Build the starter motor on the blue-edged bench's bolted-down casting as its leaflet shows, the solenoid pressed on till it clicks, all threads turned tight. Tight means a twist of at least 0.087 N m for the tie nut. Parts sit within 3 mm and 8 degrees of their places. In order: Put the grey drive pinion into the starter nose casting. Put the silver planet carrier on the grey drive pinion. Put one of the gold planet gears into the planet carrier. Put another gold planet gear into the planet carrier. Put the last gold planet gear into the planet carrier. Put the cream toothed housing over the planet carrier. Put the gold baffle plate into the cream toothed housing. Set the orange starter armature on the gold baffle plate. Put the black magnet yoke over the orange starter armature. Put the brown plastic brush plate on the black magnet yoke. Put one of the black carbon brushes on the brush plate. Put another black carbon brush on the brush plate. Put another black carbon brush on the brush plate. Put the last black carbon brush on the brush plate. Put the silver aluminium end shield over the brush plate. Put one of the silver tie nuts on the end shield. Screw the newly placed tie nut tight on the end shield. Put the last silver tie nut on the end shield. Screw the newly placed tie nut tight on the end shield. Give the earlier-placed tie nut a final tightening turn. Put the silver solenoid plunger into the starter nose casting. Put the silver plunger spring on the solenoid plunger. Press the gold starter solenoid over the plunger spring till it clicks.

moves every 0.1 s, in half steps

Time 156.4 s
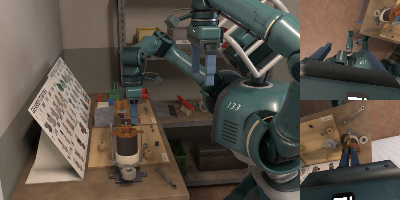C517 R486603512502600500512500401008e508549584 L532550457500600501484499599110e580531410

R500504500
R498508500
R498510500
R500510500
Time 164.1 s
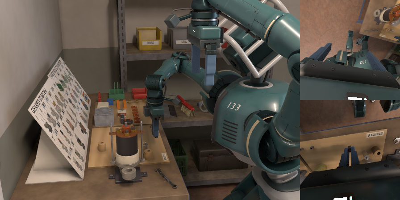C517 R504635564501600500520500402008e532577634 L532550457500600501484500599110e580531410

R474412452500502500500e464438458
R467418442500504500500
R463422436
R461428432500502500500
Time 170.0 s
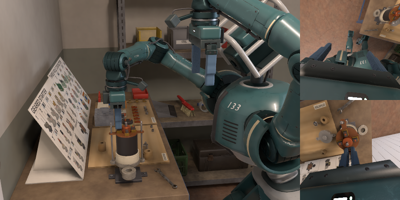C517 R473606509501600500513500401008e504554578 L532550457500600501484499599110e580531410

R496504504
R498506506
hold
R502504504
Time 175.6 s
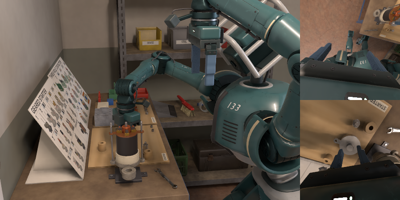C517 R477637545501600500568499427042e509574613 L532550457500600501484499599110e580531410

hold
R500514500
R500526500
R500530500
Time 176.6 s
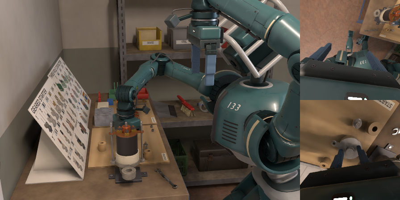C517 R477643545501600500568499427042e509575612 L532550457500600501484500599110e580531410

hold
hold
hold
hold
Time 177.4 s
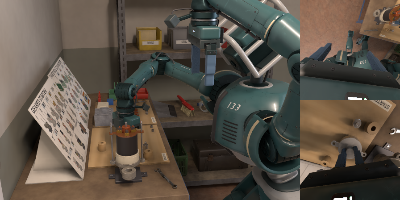C517 R477640545501600500569499428023e509575612 L532550457500600501484500599110e580531410

R500436496500476500500
R500428494500468500500
R502426490500464500500
R502430486500462500500
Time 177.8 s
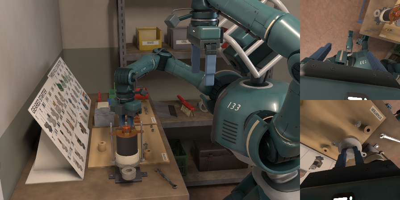C517 R477625543501600499585499447023e510570611 L532550457500600501484500599110e580531410

R502432484500462500500
R502436480500462500500
R502438478500464500500e498470476
R502440476500464500500
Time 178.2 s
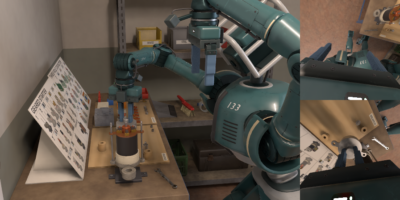C517 R477611539501600499596499472023e509565607 L532550457500600501484500599110e580531410

R502440476500464500500
R502444474500462500500
R502446470500462500500
R502446468500464500500
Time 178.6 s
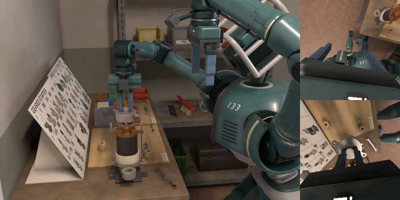C517 R478599533501600499600499499023e508560601 L532550457500600501484500599110e580531410

R502446466500464500500
R502448466500464500500
R504448464500462500500e500472460
R504450460500462500500e508462456
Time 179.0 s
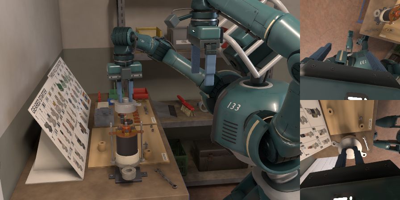C517 R478588525502600499596499527023e507556593 L532550457500600501484500599110e580531410

R504450458500464500500e510460452
R504460452500464500500e510462450
R503476444500464500500e504474448
R504506448500462500500e494496458
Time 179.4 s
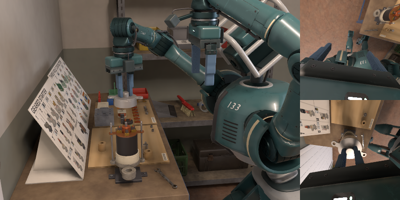C517 R479581514501600500586499552023e509548582 L532550457500600501484500599110e580530410

R502542464498462500500
R500564482498468500500
R500566494500480500500
R502556498500488500500
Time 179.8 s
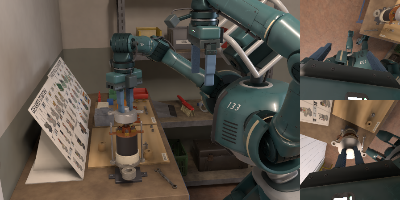C517 R480594511502600500574499568023e505553580 L532550457500600501484500599110e580531410

R500540498
R500522500
R500508500
hold
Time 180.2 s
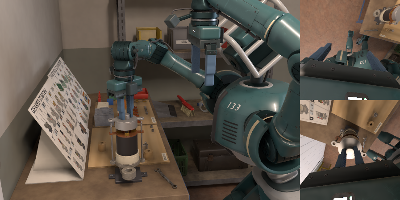C517 R480598510502600499573499569023e504556581 L532550457500600501484499599110e580531410

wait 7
R500502500
R500504502
R500506502
R500508500
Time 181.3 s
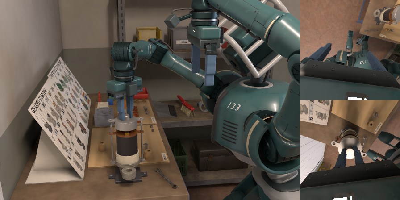C517 R480599511502600499573499569023e503556582 L532550457500600501484499599110e580531410

R500510500
R500508500
R500506500
R500506500
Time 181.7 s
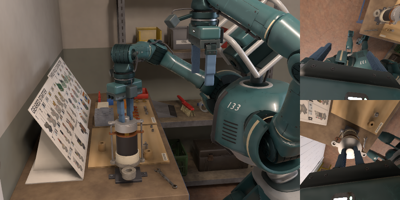C517 R480601511502600499573499569023e503557582 L532550457500600501484499599110e580531410

R500506500
R500504500
R500500500
hold
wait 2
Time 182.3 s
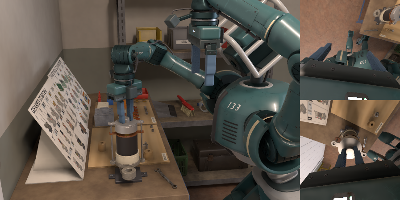C517 R480601511502600500573499569023e503557582 L532550457500600501484499599110e580531410

hold
hold
hold
R500502500
hold
R500504500
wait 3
R500500500
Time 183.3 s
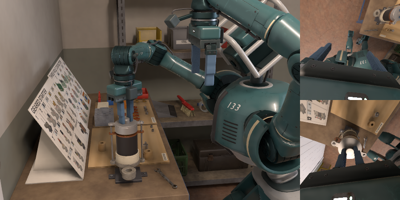C517 R480602511502600500573499569023e503557582 L532550457500600501484499599110e580531410

R500502500
R500504500
R500504500
R500504500
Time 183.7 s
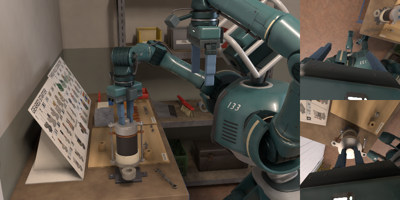C517 R480603511502600499573499569023e503558582 L532550457500600501484499599110e580531410

R500504500
R500504500
R500504500
R500506500
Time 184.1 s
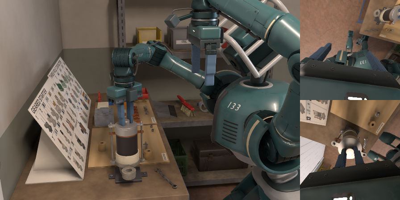C517 R480603511501600499573500569023e502558582 L532550457500600501484500599110e580531410

R500506500500500500500
hold
hold
hold
hold
R500504500
R500500500
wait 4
R500500500500500500510
R500500500500500500508
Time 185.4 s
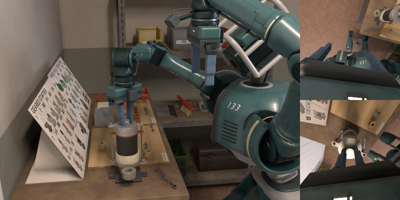C517 R480603511501600499573500569028e503558582 L532550457500600501484499599110e580531410

hold
hold
hold
R500490500
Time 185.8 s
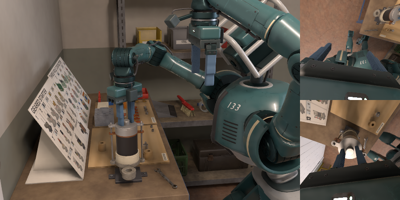C517 R480603511501600499573500569031e503558582 L532550457500600501484500599110e580531410

R500474500
R502450506
R504428518500502500500
R512436546
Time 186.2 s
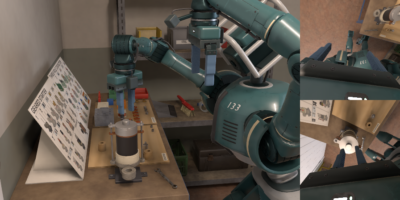C517 R480592513501600499573500568031e504555582 L532550457500600501484499599110e580531410

R519466578500502500500
R523502596500502500500e529508590
R525526600500504500500
R525540598
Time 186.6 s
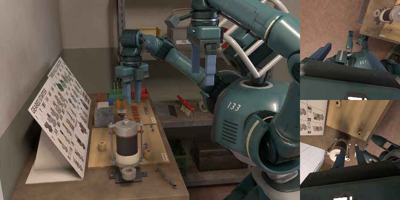C517 R485593533501600499574500567031e510556600 L532550457500600501484499599110e580531410

R523546596502504500500
R523548594
R523548592502504498500e547542582
R523550594500504498500e555544578
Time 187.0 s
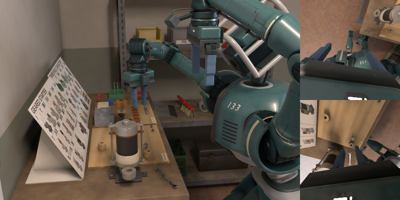C517 R489603553501600499576500565031e518565618 L532550457500600501484499599110e580531410

R523550594500504500500
R523548594502504500500
R523548592502504500500
R523548592
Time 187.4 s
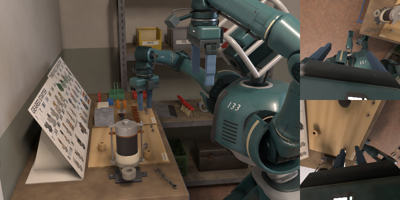C517 R494613573500600499578500563031e532577633 L532550457500600501484499599110e580531410

R523552592500504500500
R523554590502504498500
R521560586502504498500
R519568578
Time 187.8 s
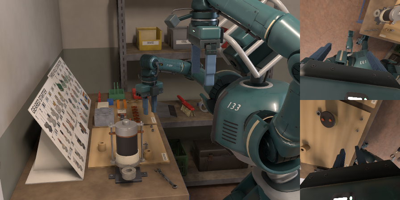C517 R498626592501600499579500561031e548589642 L532550457500600501484499599110e580531410

R517576570500502500500
R512574554502502500500
R508568534
R504554518
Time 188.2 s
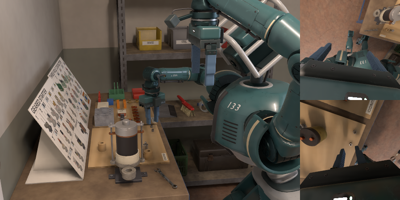C517 R501641602501600500580499560031e561596645 L532550457500600501484499599110e580531410

R502538508500502502500
R500520502
hold
hold
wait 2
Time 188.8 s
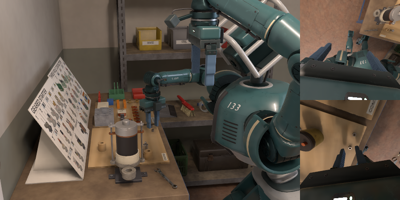C517 R501645603500600499581500559031e563597645 L532550457500600501484499599110e580531410

hold
hold
R500512500500500498497
R500524498
R502526500
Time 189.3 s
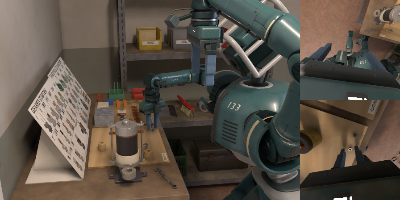C517 R501648603501600500581499559028e562597645 L532550457500600501484500599110e580531410

R502520500
R500510500
hold
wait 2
R500500500500500500479
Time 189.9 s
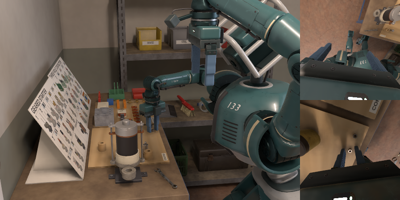C517 R501650603501600499581499559028e563597645 L532550457500600501484500599110e580531410

hold
hold
hold
hold
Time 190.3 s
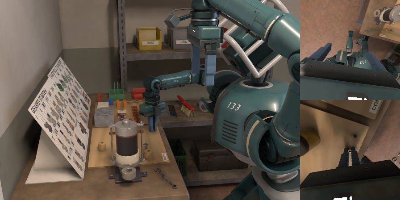C517 R501650603501600499581499559009e563597645 L532550457500600501484499599110e580531410

hold
R500490500500500500497
R500474500e500506498
R498448492
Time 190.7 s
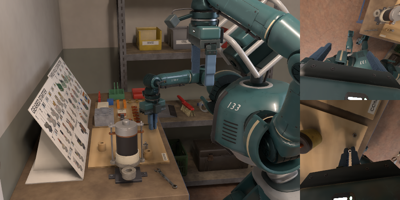C517 R501646603501600499581499559009e563597645 L532550457500600501484499599110e580531410

R494424478500498500500
R486414460500496500500
R479416444
R473422430500498500500
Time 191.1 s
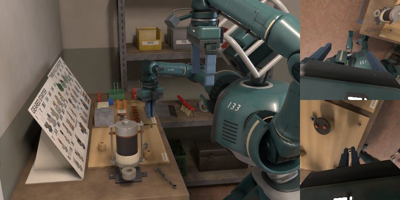C517 R498628593501600500579499561009e553592644 L532550457500600501484500599110e580531410

R469432420500496500500
R467440412e414438463
R465446410500498500500e418436455
R465448408500496500500e422436447
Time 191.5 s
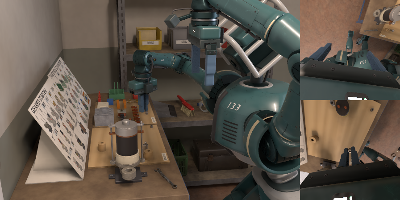C517 R491616574501600500578499562009e535580636 L532550457500600500484500599110e580531410

R465452408
R465452406498496500500
R465452408
R465452408500496500500
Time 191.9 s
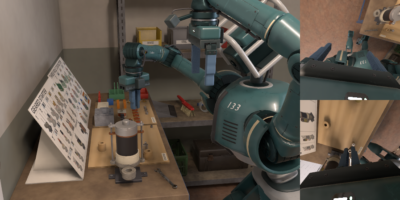C517 R484605555502600500577499564009e520568622 L532550457500600500484500599110e580531410

R465452408e449452418
R465452408498496500500e457454414
R465450408
R465454406500496502500
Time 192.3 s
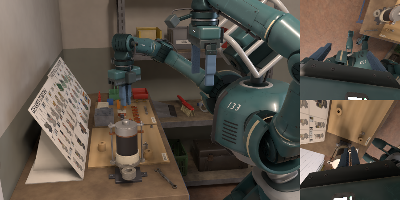C517 R477595535502600500575499566009e510559603 L532550457500600500484500599110e580531410

R465458404500496502500
R463470402
R463488402500498500500
R467516418
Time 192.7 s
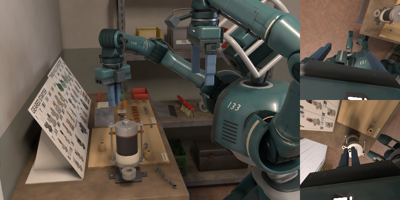C517 R469590514502600500573498568009e504555580 L532550457500600500484500599110e580531410

R478544446498498502500
R488552476498498502500
R496540494e494510502
R500524498
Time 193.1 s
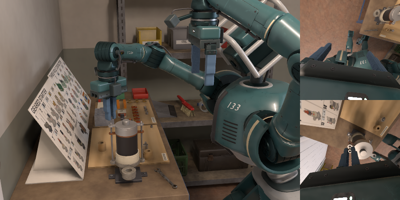C517 R467599509501600500573499568009e501558575 L532550457500600501484500599110e580531410

hold
hold
hold
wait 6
R498502500
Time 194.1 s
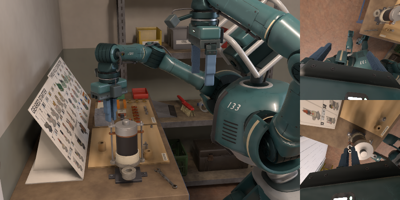C517 R467600509501600500573499568009e501558575 L532550457500600501484499599110e580531410

R498504500
R500508500
R500510500
R500510502
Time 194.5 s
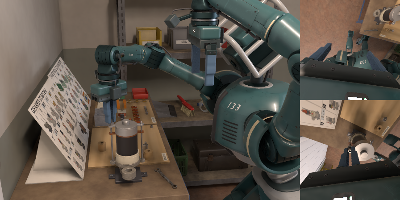C517 R467601509501600500573499568009e501559575 L532550457500600501484499599110e580531410

hold
R500504500
R500504500
R500504500
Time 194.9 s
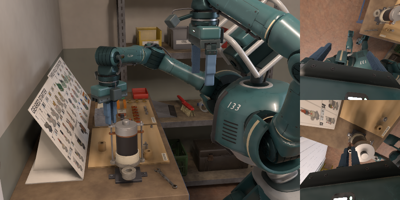C517 R467602509501600500573499568009e501560576 L532550457500600501484499599110e580531410

R500500500
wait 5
R500500500500516500500
R500500500500536500500
R500500500500564500500
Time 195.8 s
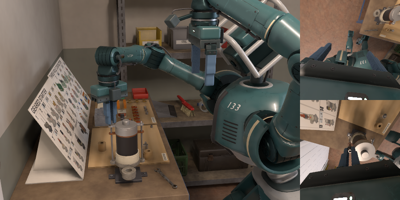C517 R467602509501600500581499559009e501559576 L532550457500600501484499599110e580531410

R500500500500590500500
R500500500502602500500
R500500500502604498500e510480494
R500500500500604500500
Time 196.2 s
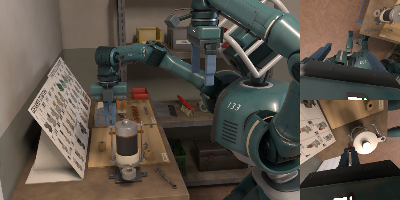C517 R467602509502600500600498493009e502556575 L532550457500600501484500599110e580531410

R500500500500604500500
R500500500502604500500
R500500500502604500500e514478492
R500500500500604500500
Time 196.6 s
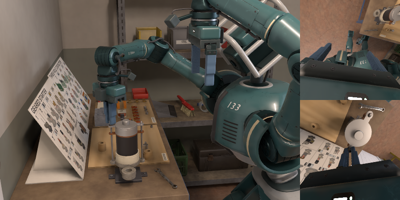C517 R467602509501600500567499426009e505552574 L532550457500600501484499599110e580531410

R500500500502604500500
R500502500502606500500
R500502500502606500500
R500502500502604500500e516476490
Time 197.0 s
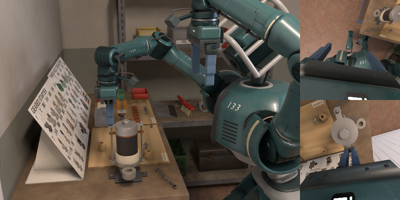C517 R467602509502600500497500400009e507548573 L532550457500600501484500599110e580531410

R500502500502604500500
R500502500502604500500
R500502500502604500500
R502502500502604500500
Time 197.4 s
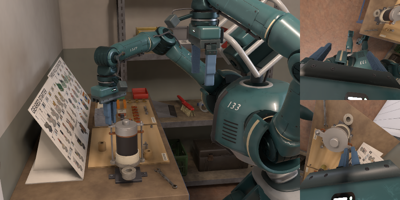C517 R467602509502600500428501430009e510544571 L532550457500600501484500599110e580530410

R502502500502604500500
R502502500502604500500e510490490
R502502498502596500500
R502502498500562500500
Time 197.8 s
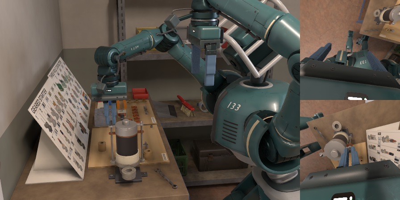C517 R467602509501600500400501498009e513541568 L532550457500600501484500599110e580531410

R502502500500524500500
hold
hold
R502502498500482498508
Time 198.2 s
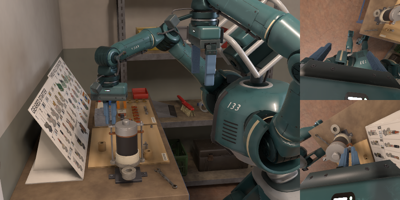C517 R467602509501600500400501509009e514540568 L532550457500600501484499599110e580531410

R502502498500462498500
R498500500500434500500
R498500502500408500500
R500500502498396500500
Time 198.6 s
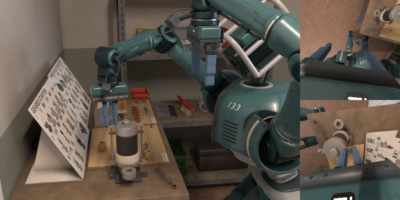C517 R467602509501600500406501465017e511543570 L532550457500600501484499599110e580531410

R500500500498394500500
R500500500498394500500
R498502500500394500500
R498502500500392500500e488516506
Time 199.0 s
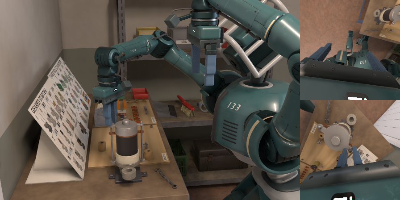C517 R467603509502600500458501409017e507548573 L532550457500600501484499599110e580531410

R500500500498392500500
R500500500498392500500
R500500500500394500500
R500502500500394500500
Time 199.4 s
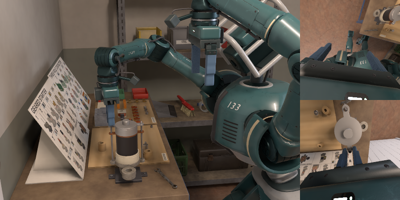C517 R467603509502600500535500406017e504552574 L532550457500600501484500599110e580531410

R500500500498394500500
R500500500498392500500
R500502500498392500500e492514502
R500502500500394500500
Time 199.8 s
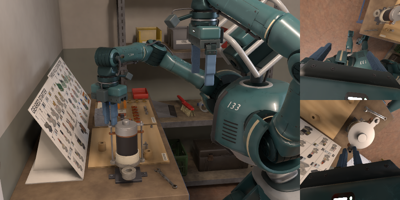C517 R467603509502600500591498459017e502556575 L532550457500600501484499599110e580531410

R500500500500394500500
R500500500498394500500
R498502500498392500500
R498502500500392500500
